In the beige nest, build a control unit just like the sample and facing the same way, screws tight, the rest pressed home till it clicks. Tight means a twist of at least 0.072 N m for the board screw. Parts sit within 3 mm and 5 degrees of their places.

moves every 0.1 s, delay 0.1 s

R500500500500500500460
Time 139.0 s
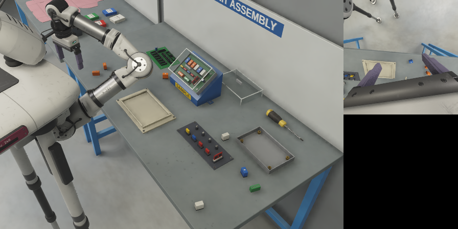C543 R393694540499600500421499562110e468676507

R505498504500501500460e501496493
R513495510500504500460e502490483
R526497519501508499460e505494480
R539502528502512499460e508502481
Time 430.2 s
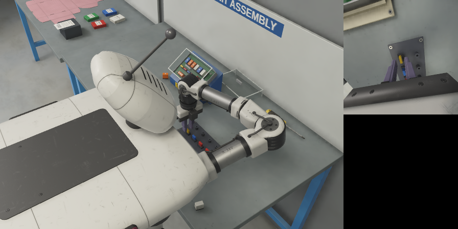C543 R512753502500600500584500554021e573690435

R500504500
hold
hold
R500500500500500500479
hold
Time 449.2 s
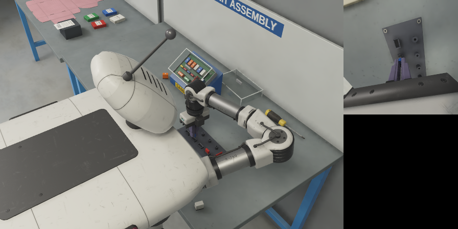C543 R518750493500600500585500553006e576690424

R459477536
R451485542
R449489544501499500500
R449491544
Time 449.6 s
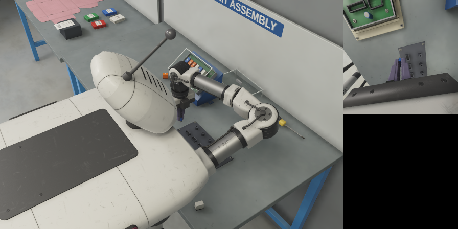C543 R501739507500600499585501553006e566683444

R449493544
R449494545
R448496545
R452502542501499500500
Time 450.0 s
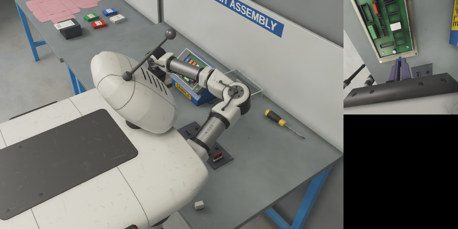C543 R479735526500600499584501554006e548681467

R460512536
R473517525
R487515512
R497510504
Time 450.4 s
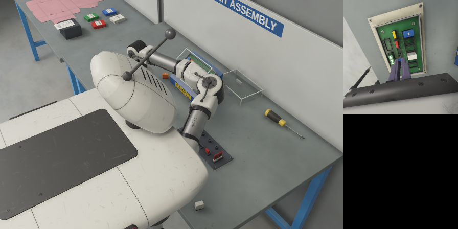C543 R461739540500600500584500555006e529684481

R500505501
hold
hold
hold
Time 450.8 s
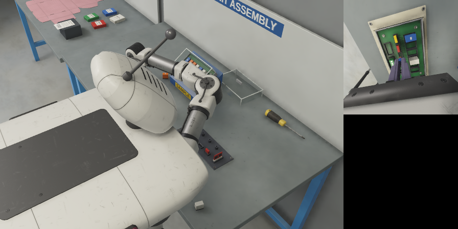C543 R460741541500600500584500555006e529685482

hold
R500510499
R499519499
R500517500
R500510500
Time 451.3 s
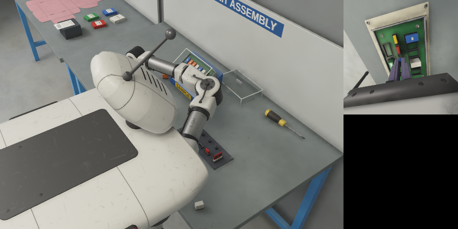C543 R460747541500600500584500555006e529687482

R500506500
R500506500
R500507500
R500508500
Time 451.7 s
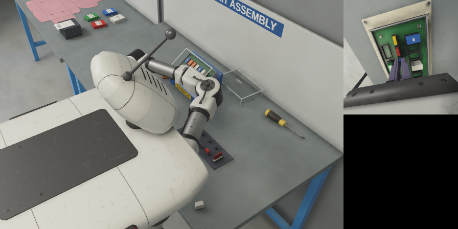C543 R460749541500600500584500555006e529689482

R500509500
R500509500
R500508500
hold
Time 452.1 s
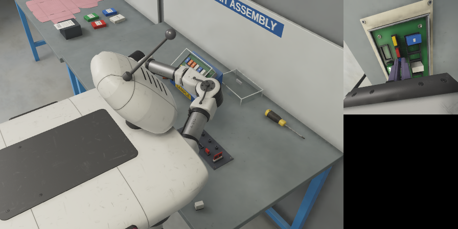C543 R460751541500600501584500555006e530689483

hold
R500503500
R500501500499499500514
R500500500499499500506
R500500500500500500500
hold
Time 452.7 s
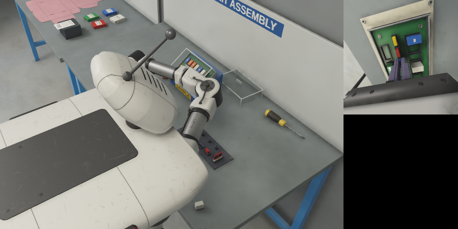C543 R460751541500600500583500555006e529690483

hold
hold
R500499500
R500490500
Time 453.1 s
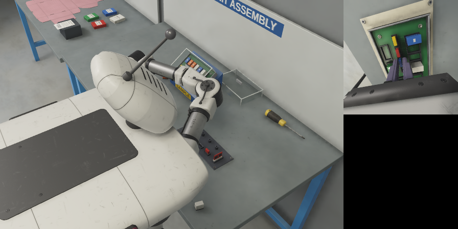C543 R460751541500600500584500555012e530689483

R501480498
R510472490
R521470480
R533478469
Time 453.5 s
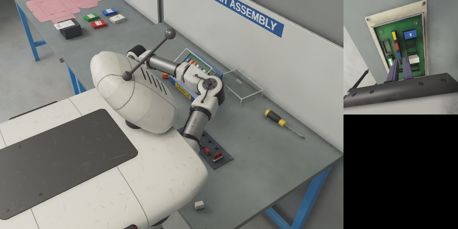C543 R463741538500600500583500555012e531686481

R541488460499500500509e544491465
R546495456e547496460
R547498455e545498456
R546500455e542500452
